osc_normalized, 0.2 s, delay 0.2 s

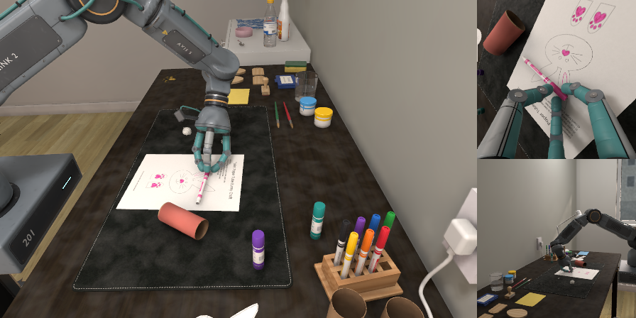R 531 153 23, -17 -57 -80, 5 81 -58, 15, tips 0 -15 147, 15 9 148, -13 7 146. Camera 616 -456 480, -1 81 -58, 100 -2 -5

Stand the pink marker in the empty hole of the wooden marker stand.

[0.002, -0.002, 0.001, 0.002, 0.006, 0.001, 0.80, 0.000, 0.000, 0.000, 0.000, 0.000, 0.000, 0.000, 0.000, 0.000]
